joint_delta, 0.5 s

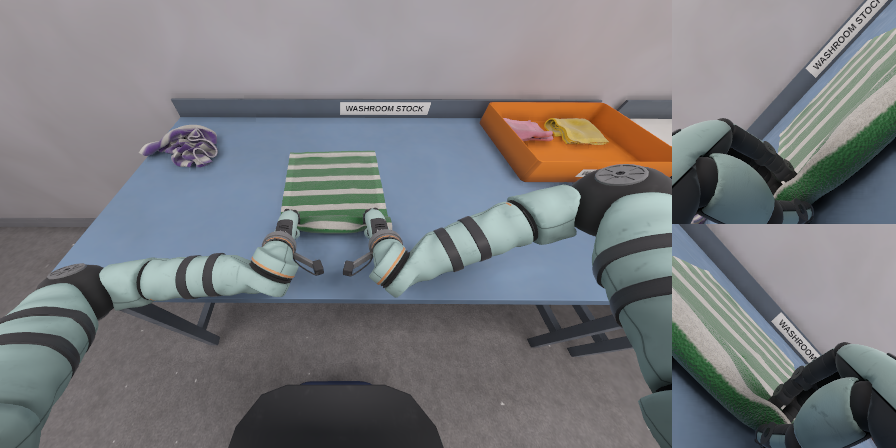R joints 92 46 -104 123 38 -105 151, 528 -81 823, 48 2 -88, 88 3 48, 9, tips 13 29 105, 18 50 106, 4 50 105. L joints 59 46 -68 124 26 -108 123, 526 102 822, 49 1 -87, -87 -3 -49, 9, tips 13 -28 105, 18 -50 106, 3 -50 106. Torso joints 171. Base. Head 0 40. Camera 191 1 1278, 60 0 -80, 0 -100 0

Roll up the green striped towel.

R478504515532513457508496t499502499i500499500m500498499 L483497505532514458510491t499497499i500502500m500502499 B500500500
